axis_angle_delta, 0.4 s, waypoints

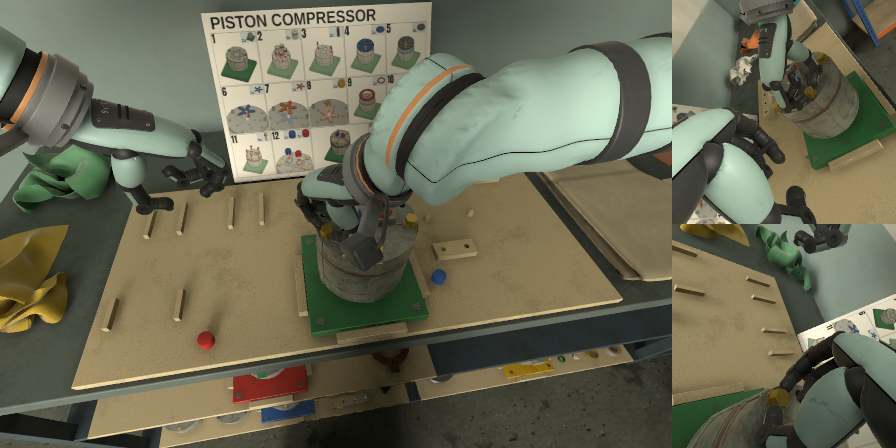R 431 4 163, -1 -1 -100, 69 72 -2, 8, tips 15 24 90, 15 52 92, 6 36 59. L 426 144 223, 0 0 -100, -44 90 0, 15, tips 14 -20 91, 14 -58 91, 5 -37 62. Base. Head -1 37. Camera 207 -1 459, 63 -1 -78, -2 -100 0

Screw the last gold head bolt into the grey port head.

right position: 0.1 0.2 0.0; rotation: 0.02 -0.01 1.00 32.5; gripper: 0.2; thumb: 0.0 0.4 -0.1; index: 0.0 -0.5 -0.2; middle: 0.0 0.0 0.3
left position: 0.0 0.1 0.0; gripper: 1.5; thumb: 0.0 0.0 0.0; index: 0.0 0.0 0.0; middle: 0.0 0.0 0.0
base: 0.0 0.0 0.0
